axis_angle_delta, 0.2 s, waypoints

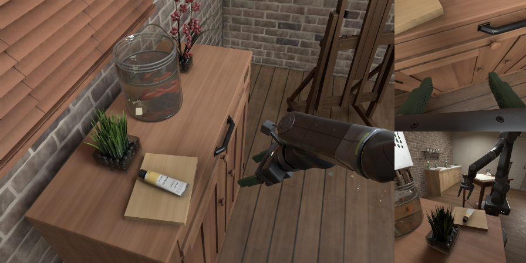R 387 -319 956, 63 -13 -77, -21 -98 0, 80. Camera 318 196 1634, 26 -65 -72, -94 -33 -5

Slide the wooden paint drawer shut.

done
